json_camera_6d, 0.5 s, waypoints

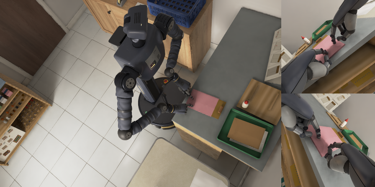R 323 119 1702, 43 31 85, 90 -23 -38, 0, tips 33 78 94, 28 111 120, 5 40 64, -10 37 58, -22 38 55. L 350 -2 1748, 44 50 75, -64 -42 65, 0, tips 33 -78 95, 29 -115 119, 5 -40 64, -10 -38 59, -22 -38 55. Base. Camera 2454, -25 -35 -90
{"right": {"position": [0.323, 0.119, 1.702], "rotation": [-0.082, -0.923, 0.377, 0.897, -0.233, -0.375], "gripper": 0.000, "thumb": [0.033, 0.078, 0.094], "index": [0.028, 0.111, 0.120], "middle": [0.005, 0.040, 0.064], "ring": [-0.010, 0.037, 0.058], "little": [-0.022, 0.038, 0.055]}, "left": {"position": [0.350, -0.002, 1.748], "rotation": [-0.637, 0.759, -0.136, -0.636, -0.417, 0.649], "gripper": 0.000, "thumb": [0.033, -0.078, 0.095], "index": [0.029, -0.115, 0.119], "middle": [0.005, -0.040, 0.064], "ring": [-0.010, -0.038, 0.059], "little": [-0.022, -0.038, 0.055]}, "base": [0.000, 0.000, 0.000]}

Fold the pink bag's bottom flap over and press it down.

{"right": {"position": [0.303, 0.110, 1.716], "rotation": [-0.083, -0.921, 0.380, 0.906, -0.229, -0.357], "gripper": 0.000, "thumb": [0.033, 0.078, 0.094], "index": [0.028, 0.100, 0.124], "middle": [0.005, 0.040, 0.065], "ring": [-0.010, 0.037, 0.058], "little": [-0.021, 0.038, 0.055]}, "left": {"position": [0.331, -0.014, 1.763], "rotation": [-0.634, 0.762, -0.131, -0.644, -0.427, 0.634], "gripper": 0.000, "thumb": [0.033, -0.078, 0.095], "index": [0.028, -0.102, 0.124], "middle": [0.005, -0.040, 0.064], "ring": [-0.010, -0.038, 0.058], "little": [-0.022, -0.038, 0.055]}, "base": [0.000, 0.000, 0.000]}
